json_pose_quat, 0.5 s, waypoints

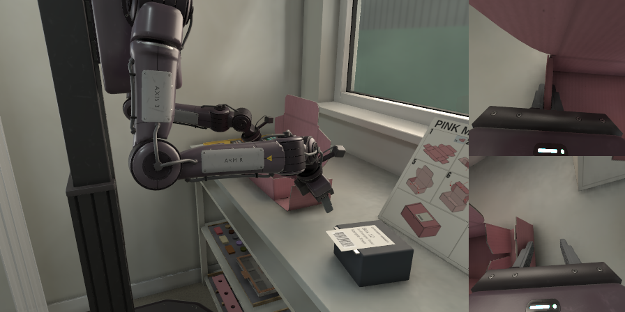R 470 -200 44, 50 24 -83, 0 -96 -28, 53. L 478 157 27, 50 0 -87, 1 -100 0, 10. Base. Camera -40 -933 477, 31 89 -32, 94 -34 -3
{"right": {"position": [0.470, -0.200, 0.044], "rotation": [0.135, -0.956, 0.038, -0.256], "gripper": 0.053}, "left": {"position": [0.478, 0.157, 0.027], "rotation": [0.001, -0.966, -0.003, -0.258], "gripper": 0.010}, "base": [0.000, 0.000, 0.000]}

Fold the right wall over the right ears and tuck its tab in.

{"right": {"position": [0.477, -0.165, 0.077], "rotation": [0.190, -0.951, 0.051, -0.239], "gripper": 0.054}, "left": {"position": [0.478, 0.155, 0.027], "rotation": [-0.001, -0.965, 0.001, -0.260], "gripper": 0.008}}
